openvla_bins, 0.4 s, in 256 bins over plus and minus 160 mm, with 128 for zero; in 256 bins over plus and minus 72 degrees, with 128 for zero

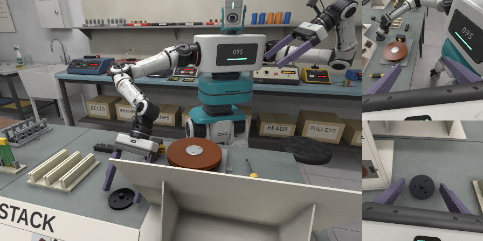R -175 212 595, -26 94 -21, -91 -17 38, 102. L 360 -237 782, -74 56 37, 4 -51 86, 128. Base. Camera 463, -1 -91 -41

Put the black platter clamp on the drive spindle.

127 135 129 128 128 128 203 128 128 128 128 128 128 255 128 128 128
